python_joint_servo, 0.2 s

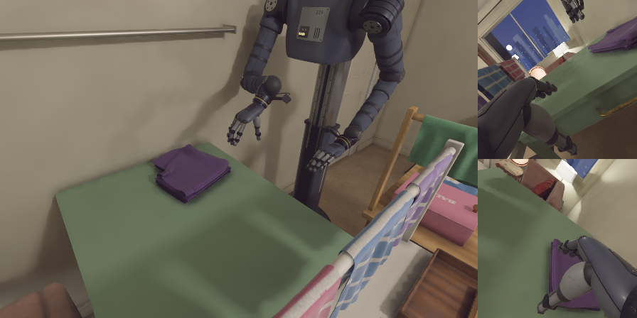R joints 22 7 -60 101 -16 -85 66, 468 38 1012, 11 4 -99, 99 -7 11, 96, tips 15 -12 123, 21 106 124, 4 106 125, -13 107 122, -27 101 104. L joints -51 2 1 101 -12 17 16, 242 215 882, 50 -7 -86, -86 1 -50, 96, tips 15 12 123, 21 -105 125, 4 -106 125, -12 -107 122, -28 -104 102. Torso joints 933. Base. Camera 1039 646 1441, -56 -64 -53, -76 65 3
right.servo_j([0.381, 0.123, -1.052, 1.759, -0.273, -1.477, 1.149])
right.gripper.move(0.096)
right.move_thumb(0.015, -0.012, 0.123)
right.move_index(0.021, 0.106, 0.124)
right.move_middle(0.004, 0.106, 0.125)
right.move_ring(-0.013, 0.107, 0.122)
right.move_little(-0.027, 0.101, 0.104)
left.servo_j([-0.881, 0.041, 0.024, 1.763, -0.215, 0.303, 0.286])
left.gripper.move(0.096)
left.move_thumb(0.015, 0.012, 0.123)
left.move_index(0.021, -0.105, 0.125)
left.move_middle(0.004, -0.106, 0.125)
left.move_ring(-0.012, -0.107, 0.122)
left.move_little(-0.028, -0.104, 0.102)
torso.move(0.933)
base.move(0.000, 0.000, 0.000)

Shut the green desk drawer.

finish()
